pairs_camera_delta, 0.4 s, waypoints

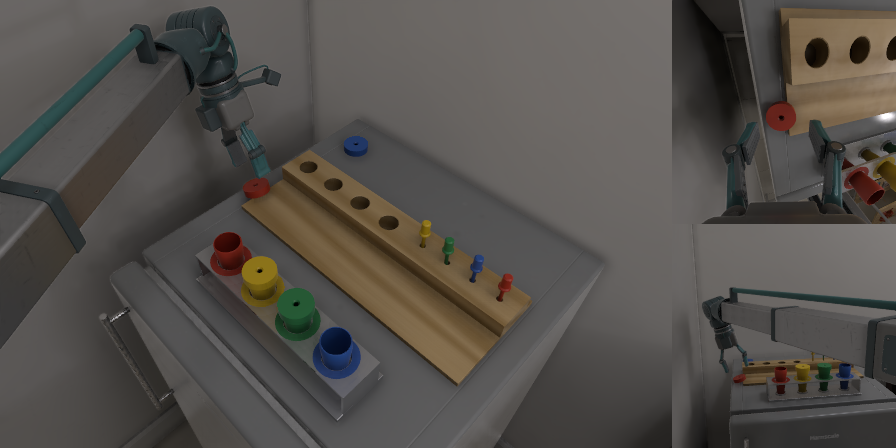R -149 -104 895, 23 77 59, 65 34 -69, 63. Camera 652, -1 -68 -74

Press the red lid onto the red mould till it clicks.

position x=+4 y=+25 z=+22 rotation rx=+0.1 ry=-0.1 rz=+0.0
